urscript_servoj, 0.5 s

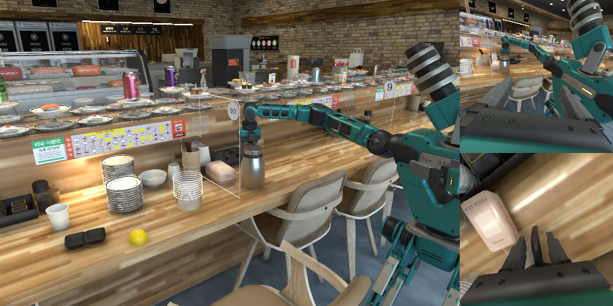R joints 23 102 -27 55 94 -91 -108, 249 -753 854, -5 -13 -99, -93 37 0, 42. L joints 64 37 -36 103 -34 79 -49, 341 54 1051, -50 -86 -9, -86 51 -2, 94. Torso joints 16. Camera 1142 335 1325, -56 -77 -32, -81 59 -1
servoj([0.3985, 1.7817, -0.4742, 0.9678, 1.6351, -1.5833, -1.8855]) # right
rq_move(140) # right
servoj([1.1146, 0.6379, -0.6265, 1.7926, -0.5848, 1.3705, -0.8586]) # left
rq_move(0) # left
set_torso([0.016])

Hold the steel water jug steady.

servoj([0.3993, 1.7825, -0.4752, 0.9677, 1.6360, -1.5830, -1.8861]) # right
rq_move(248) # right
